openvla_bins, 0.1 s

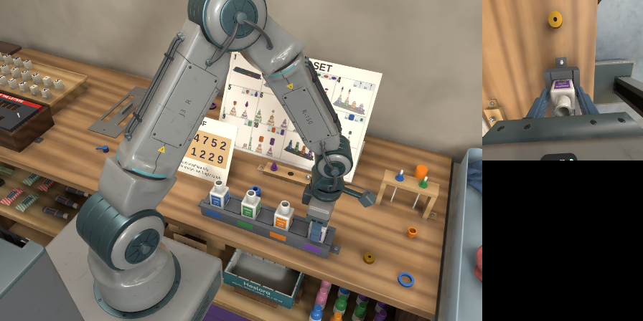R 180 154 967, 0 73 68, -40 63 -67, 50. Base. Camera 832, 0 -73 -68

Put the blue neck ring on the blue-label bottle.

129 121 120 128 128 128 116 128 128 128
